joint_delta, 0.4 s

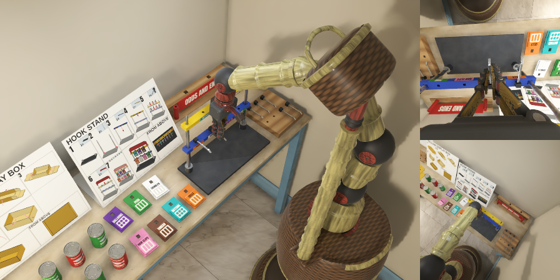R joints -25 -7 28 102 -1 52 13, 470 203 177, 7 2 -100, -22 98 1, 4. Torso joints 59. Base. Camera -422 840 1481, 52 -35 -78, -54 -84 1

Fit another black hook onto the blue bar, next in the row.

R500499500500500500500515 B500500500
